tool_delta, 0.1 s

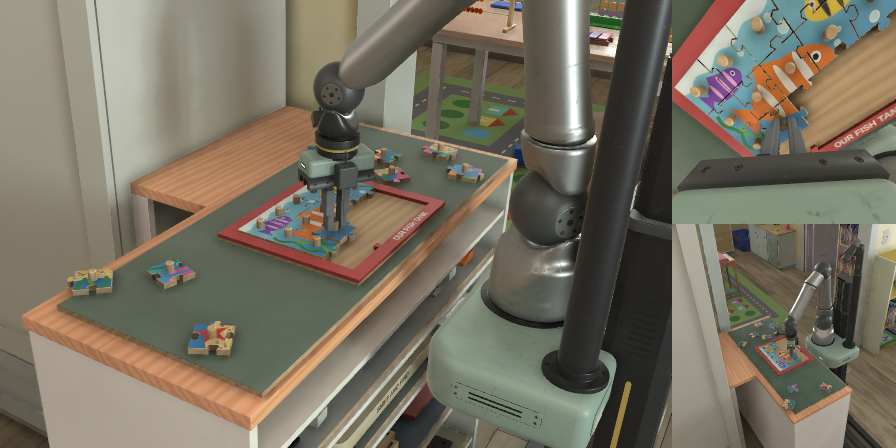R 14 600 1155, 0 100 0, 91 0 42, 11. Base. Camera 643, 1 46 89, 100 -3 0

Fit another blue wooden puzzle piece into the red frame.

R500499503500500500489 B500500500
